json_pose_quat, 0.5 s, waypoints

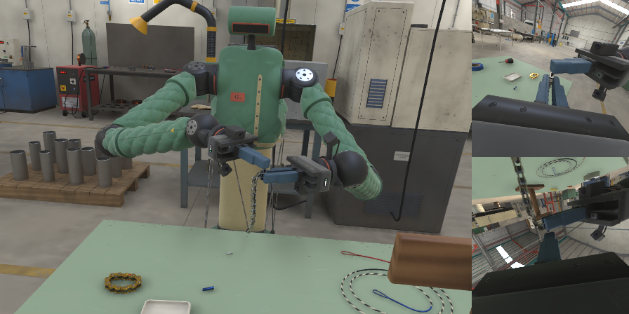R 984 75 187, 68 73 -12, -73 68 0, 0. L 986 86 157, 42 -91 0, -91 -42 0, 8. Camera 1645 60 409, -95 -6 -31, -8 100 5
{"right": {"position": [0.984, 0.075, 0.187], "rotation": [0.609, -0.299, 0.685, 0.264], "gripper": 0.000}, "left": {"position": [0.986, 0.086, 0.157], "rotation": [0.382, 0.595, -0.380, 0.597], "gripper": 0.008}}

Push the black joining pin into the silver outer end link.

{"right": {"position": [0.985, 0.074, 0.178], "rotation": [0.610, -0.300, 0.685, 0.264]}, "left": {"position": [0.987, 0.086, 0.157], "rotation": [0.381, 0.595, -0.380, 0.597], "gripper": 0.000}}
